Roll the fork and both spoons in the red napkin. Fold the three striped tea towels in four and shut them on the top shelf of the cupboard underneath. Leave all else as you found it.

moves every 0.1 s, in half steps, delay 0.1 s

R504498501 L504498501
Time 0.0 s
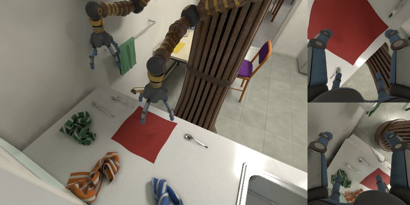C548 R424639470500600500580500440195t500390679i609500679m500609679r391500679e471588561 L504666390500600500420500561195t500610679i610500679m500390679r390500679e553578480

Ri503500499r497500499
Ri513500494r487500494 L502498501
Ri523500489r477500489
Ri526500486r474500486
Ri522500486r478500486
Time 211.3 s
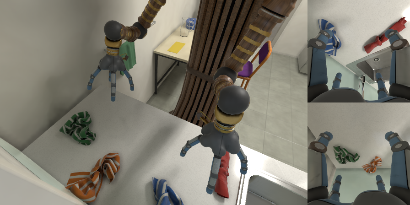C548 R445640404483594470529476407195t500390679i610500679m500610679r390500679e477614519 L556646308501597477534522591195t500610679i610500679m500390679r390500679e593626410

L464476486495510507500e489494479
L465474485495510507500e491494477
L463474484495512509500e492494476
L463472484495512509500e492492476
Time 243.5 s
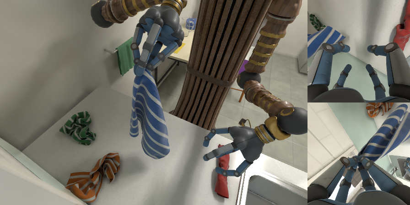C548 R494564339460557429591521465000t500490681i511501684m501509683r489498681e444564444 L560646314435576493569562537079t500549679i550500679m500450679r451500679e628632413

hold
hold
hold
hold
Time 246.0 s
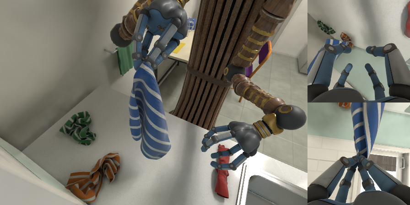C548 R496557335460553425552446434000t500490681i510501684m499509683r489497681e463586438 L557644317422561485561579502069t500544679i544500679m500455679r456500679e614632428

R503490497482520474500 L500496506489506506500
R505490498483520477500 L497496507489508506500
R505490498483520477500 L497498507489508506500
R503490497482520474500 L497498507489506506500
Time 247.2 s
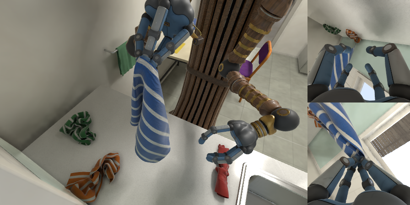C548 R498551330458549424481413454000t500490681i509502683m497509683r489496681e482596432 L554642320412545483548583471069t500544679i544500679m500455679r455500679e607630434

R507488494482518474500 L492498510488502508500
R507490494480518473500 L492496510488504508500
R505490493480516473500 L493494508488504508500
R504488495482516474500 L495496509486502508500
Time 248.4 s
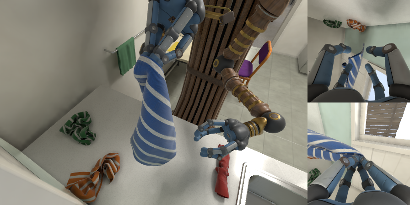C548 R501546324458545421425434503000t500489681i509503683m496509683r489495681e498600426 L549640324405524480531579447069t500544679i544500679m500455679r455500679e601627441

R507490494483516477500 L495496509489502506500
R503494497489510485500 L495498507
R501496503 L498498506497500501500
hold
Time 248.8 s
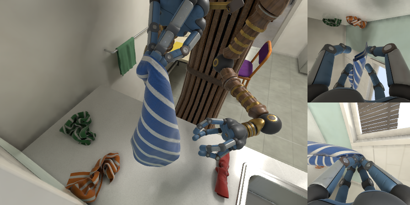C548 R503544322457544421415451520000t500489681i509503683m496508683r489495681e503600424 L548640325404517480526575439069t500544679i544500679m500455679r455500679e601627442

hold
R501498503499500497500 L499498502499502502500
R503494499492506488500 L498498506494502504500
R503490497486512480500 L495498507491502507500
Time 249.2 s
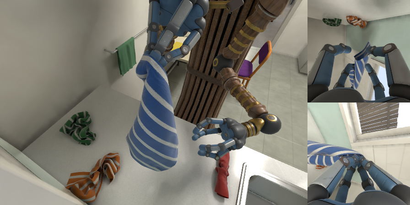C548 R502543322457543421415452520000t500489681i509503683m496508683r489495681e503600424 L548639325403516480526575439069t500544679i544500679m500455679r455500679e601627442

R506492496485514477500 L493498508491502507500
R505492498486514480500 L495496507492502505500
R504494500490510486500 L496498505492502503500
R502494501493506491500 L498498506495502502500
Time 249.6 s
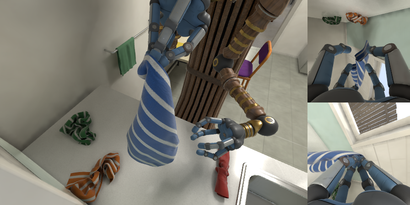C548 R503542320456543421411468533000t500489681i509503683m496508683r489495681e507600422 L546639326402510481521572434069t500544679i544500679m500455679r455500679e600627443

hold
L499498504
hold
hold
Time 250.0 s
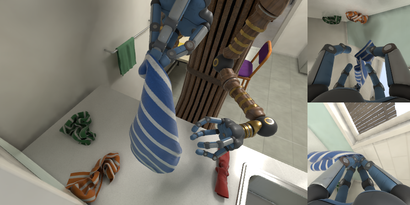C548 R504541320456542421411473536000t500489681i509503683m496508683r489495681e508600422 L546639326402509482519571432069t500544679i544500679m500455679r455500679e601627443

hold
R501498503
Re492496499
hold
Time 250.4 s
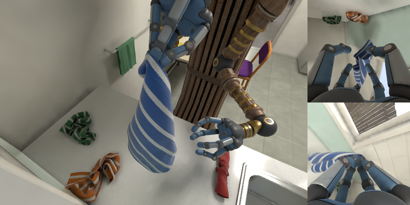C548 R504541320456542421411473536000t500489681i509503683m496508683r489495681e508600422 L546639326402509482519571432069t500544679i544500679m500455679r455500679e601627443

hold
R500498504499500497500
hold
hold
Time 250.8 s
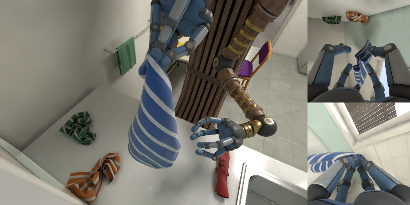C548 R504541319456542421410473536000t500489681i509503683m496508683r489495681e507600422 L546639326402509482519571432069t500544679i544500679m500455679r455500679e601627443

hold
hold
R499498504
hold
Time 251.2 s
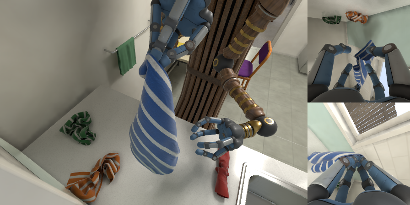C548 R504541320456542421410474536000t500489681i509503683m496508683r489495681e507600422 L546639326402509482519571432069t500544679i544500679m500455679r455500679e601627443

hold
hold
hold
hold
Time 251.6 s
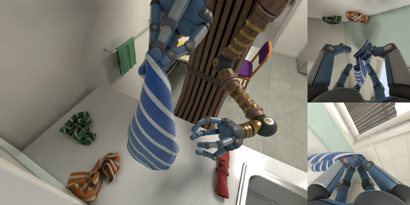C548 R504541320456542421410474536000t500489681i509503683m496508683r489495681e507600422 L546639326402509482519571432069t500544679i544500679m500455679r455500679e601627443

hold
hold
hold
hold
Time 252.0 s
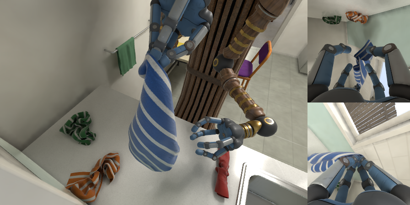C548 R504541320456542421410474536000t500489681i509503683m496508683r489495681e507600422 L546639326402509482519571432069t500544679i544500679m500455679r455500679e601627443

hold
hold
hold
hold
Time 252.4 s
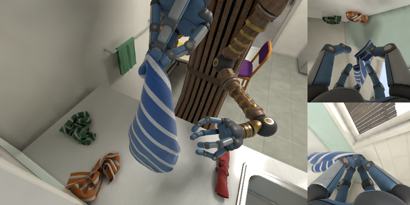C548 R504541320456542421410474536000t500489681i509503683m496508683r489495681e507600422 L546639326402509482519571432069t500544679i544500679m500455679r455500679e601627443

hold
hold
hold
hold
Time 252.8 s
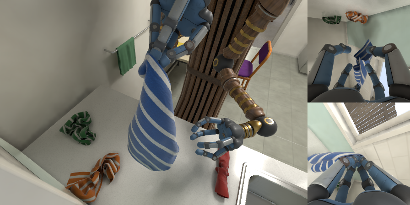C548 R504541320456542421410474536000t500489681i509503683m496508683r489495681e507600422 L546639326402509482519571432069t500544679i544500679m500455679r455500679e601627443

hold
hold
hold
hold
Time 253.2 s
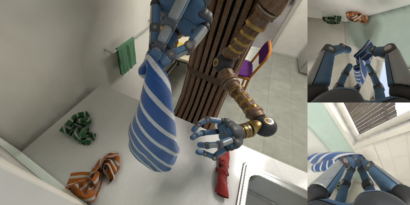C548 R504541320456542421410474536000t500489681i509503683m496508683r489495681e507600422 L546639326402509482519571432069t500544679i544500679m500455679r455500679e601627443

hold
hold
hold
hold
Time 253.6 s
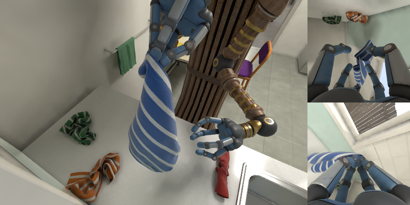C548 R504541320456542421410474536000t500489681i509503683m496508683r489495681e507600422 L546639326402509482519571432069t500544679i544500679m500455679r455500679e601627443

hold
hold
hold
hold
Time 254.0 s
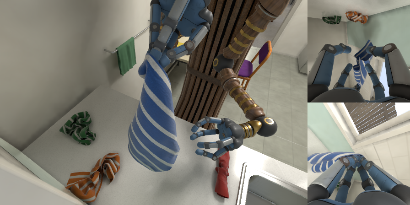C548 R504541320456542421410474536000t500489681i509503683m496508683r489495681e507600422 L546639326402509482519571432069t500544679i544500679m500455679r455500679e601627443

hold
hold
hold
hold
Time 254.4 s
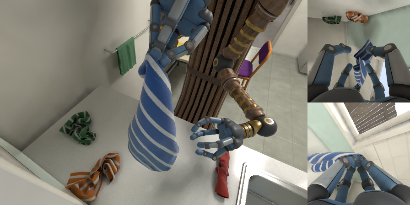C548 R504541320456542421410474536000t500489681i509503683m496508683r489495681e507600422 L546639326402509482519571432069t500544679i544500679m500455679r455500679e601627443

hold
R500494504 L497494503504500506500t500496500i495500500m500505500r505500500
R502488505 L493490502508502512500t500490500i490500500m500511500r510500500e498502489
R502484505 L491488501513504518500t500488500i488500500m500512500r512500500e500502483
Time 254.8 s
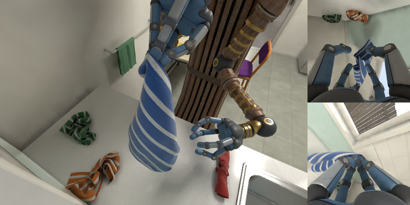C548 R504541320456542421410474536000t500489681i509503683m496508683r489495681e507600422 L545638326402507482517573434066t500543679i543500679m500457679r457500679e601627443

R502484505 L489488502517504522500t500497499i494500498m500506498r506500498e502502484
R502484505 L489486502520504525500t500488495i480500492m500519492r519500492e503504486
R502482505 L486486503520504525500t500499500i498500500m500502500r501500500e501504485
R502480505 L487486501520504525500t500489496i486500494m500515494r514500494e501502485
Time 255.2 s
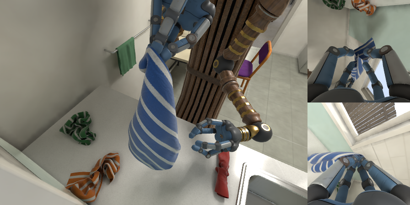C548 R504538320456542421410474536000t500489681i509503683m496508683r489495681e507598420 L543636326401494485504581442046t500534677i531500677m500468677r468500677e600628440

R502480505 L487486501520504525500t500484492i478500488m500523488r522500488e501500487
R502482505 L486486503520504525500t500502502i503500502m500498502r497500502e498500489
R502482505 L486486503520504525500t500499500i497500500m500503500r503500500
R502482505 L484484502520504525500t500512507i519500510m500481510r482500510e509504493
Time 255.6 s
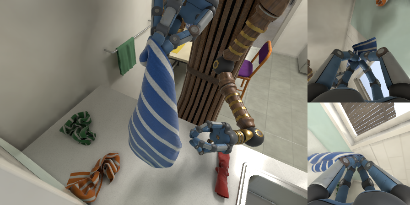C548 R505534320456542421410474536000t500489681i509503683m496508683r489495681e506595417 L540632326404476486484589458020t500523674i517500672m500483672r482500672e600627438

R502482507 L484484502519504524500i512500505m500488505r489500505e519508494
R503482508 L486486503519504524500e513504494
R504482506 L486486503520504525500m500495501e500500496
R502480505 L486484503520504525500t500501500e491498496
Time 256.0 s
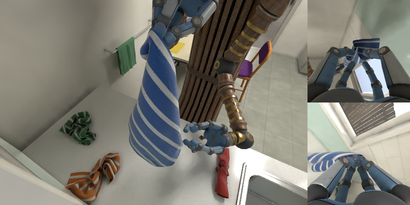C548 R505530321456542421410474536000t500489681i509503683m496508683r489495681e506592415 L537628325409461484466590472042t500531679i531500679m500470679r469500678e602628437

R500480504 L486484503520504525500e488498498
R500480504 L483484504520504525500e485496499
R502482505 L484484502519506524500
R503482508 L484482502517508523500e509504488
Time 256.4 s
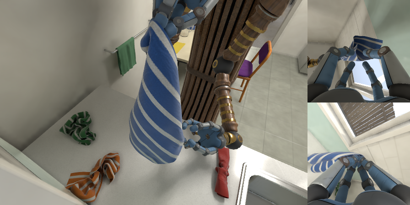C548 R505527321456542421410474536000t500489681i509503683m496508683r489495681e506589412 L534625325416449481451586486043t500531679i532500679m500469679r469500679e599627438

R504482506 L484480502515512523500e528510478
R504482506 L482480502510516523500e535514464
R504482506 L481478499508518524500e545516449
R502482505 L481478499508520524500e560516439
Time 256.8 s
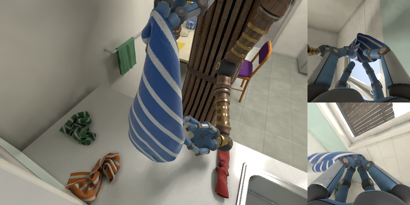C548 R506523321456542421410474536000t500489681i509503683m496508683r489495681e506587410 L530620325426435483434575501043t500532679i532500679m500468679r469500679e603629434

R503482503 L482478502509518523500e573514432
R502486505 L488484504506512517500e572510435
R502490505 L493488506502508511500e564506443
R502494507 L498492506502504507500e560504448
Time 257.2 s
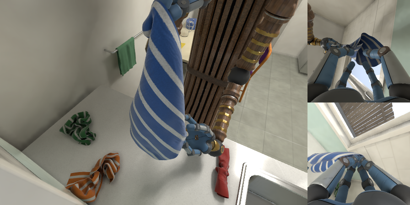C548 R507520321456542421410474536000t500489681i509503683m496508683r489495681e506584408 L526616324435425488424563513043t500532679i532500679m500468679r469500679e617632421

R500494506 L498496506503504503500e557500451
R500494506 L497498507503504503500e536498462
R500494504 L497494507502506505500e514498473
R500494504 L495492507502506505500e504498478
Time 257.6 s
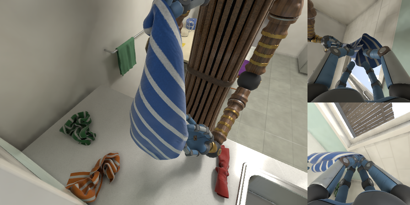C548 R507519322456542421410474536000t500489681i509503683m496508683r489495681e506583407 L526616324438423488422560517043t500532679i532500679m500468679r469500679e627632412

R498494506 L494490504502504505500e502496477
R500494506 L494490504502504505500e498496478
R502494505 L496492505502504507500e496496477
R502492505 L496492505502506507500e496498477
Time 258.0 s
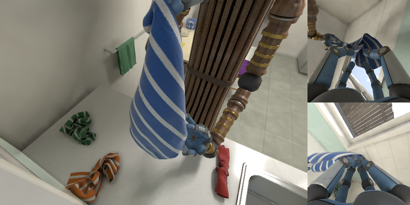C548 R507518322456542421410474536000t500489681i509503683m496508683r489495681e506583407 L525614324441420489420556521043t500532679i532500679m500468679r469500679e627632408

L495490502502506507500e493498478
R500494504 L495490502502504505500e489496483
R500494504 L495492502502504505500e486496486
R500494506 L494492504502506507500e482496487
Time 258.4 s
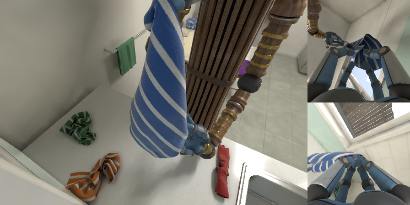C548 R507517322456542421410474536000t500489681i509503683m496508683r489495681e506582406 L524613324444417490418552525043t500532679i532500679m500468679r469500679e625631406

R500494506 L494492504502506507500e482498487
R500492504 L494492504502504507500e481496488
R500494504 L494492504502504507500e480496490
R500494506 L494492504502506507500e479496492
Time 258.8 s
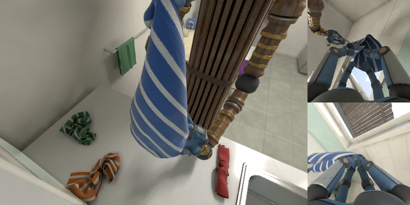C548 R507516322456542421410474536000t500489681i509503683m496508683r489495681e506581406 L523611324448415491417547529043t500532679i532500679m500468679r469500679e622631404

R500494506 L494492504502506505500e478496491
R502492505 L494492504502506505500e478496491
L495492502502504507500e478496491
R500494504 L493492502503504508500e476496491
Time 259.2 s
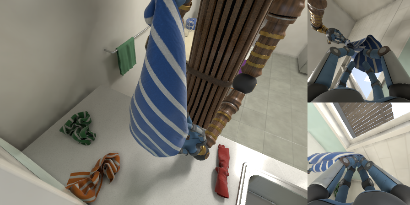C548 R508515322456542421410474536000t500489681i509503683m496508683r489495681e506580405 L522610324452413492416543533043t500532679i532500679m500468679r469500679e618630404

R500492506 L492490503503506508500e471494491
R500490506 L490490505505508510500e463492490
R502490507 L490488505504510512500e459492489
R502490505 L490486505503510514500e457492488
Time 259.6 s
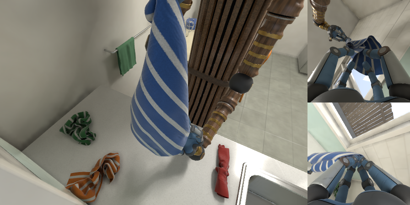C548 R508514322456542421410474536000t500489681i509503683m496508683r489495681e506579405 L520609324457410492415537538043t500532679i532500679m500468679r469500679e612629403

R500490504e507496494 L489486502505512515500e453488489
R500490504e515498495 L487484501507512515500e447486488
R502490507e519500494 L488484504503510514500e454486491
R502490507e517500496 L490488505503508510500e465490491
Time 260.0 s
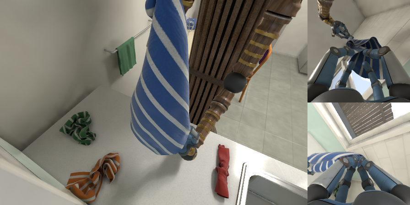C548 R508512322456542421410474536000t500489681i509503683m496508683r489495681e508578403 L518605324467406492416525548043t500532679i532500679m500468679r469500679e604627402

Re510500497 L495492502502504505500
hold
hold
hold
hold
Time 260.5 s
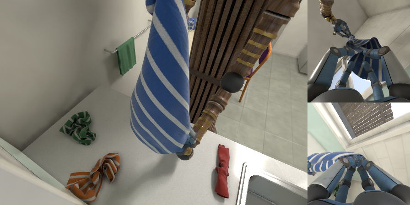C548 R508511323456542421410474536000t500489681i509503683m496508683r489495681e511578403 L517604324470405491416522550043t500532679i532500679m500468679r469500679e600627402

R500498504
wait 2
L493492502
L485484499
L476474495
L471468493
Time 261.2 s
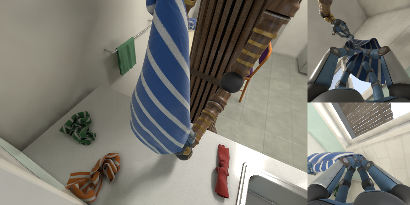C548 R508511323456542421410474536000t500489681i509503683m496508683r489495681e511578403 L515603323470405491416522550043t500532679i532500679m500468679r469500679e599626401

L469466492e464486493
L471466493e462486498
L477462498e473490505
L487458499e483496511
